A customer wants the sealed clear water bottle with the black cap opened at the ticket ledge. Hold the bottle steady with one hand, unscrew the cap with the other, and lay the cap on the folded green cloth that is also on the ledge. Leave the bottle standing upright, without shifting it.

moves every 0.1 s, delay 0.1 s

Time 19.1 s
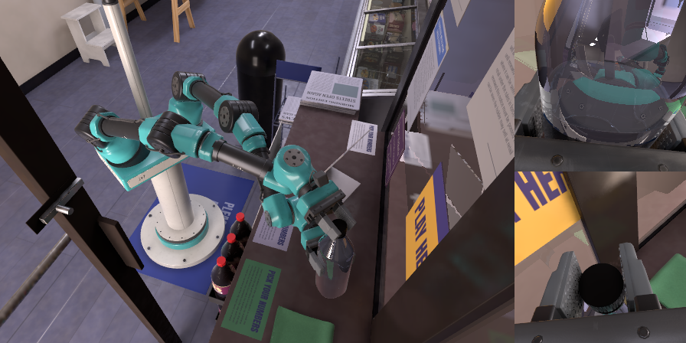C548 R548653343554520419416504445035 L551688338535491407407506465079

R500499500500497500490
R501499501499487501490
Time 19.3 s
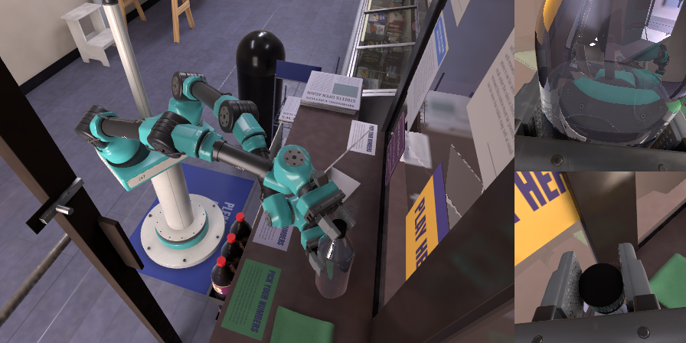C548 R548653343555520419417504445034 L551688338535491407407506465079

R502499502498477501500
R502499503498471501500
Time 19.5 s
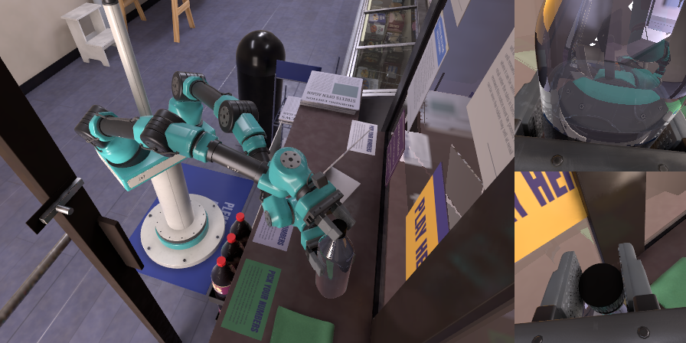C548 R549653343564520426424503435034 L550688338535491407407506465079

R503499505497470502500
R502500504497470502500
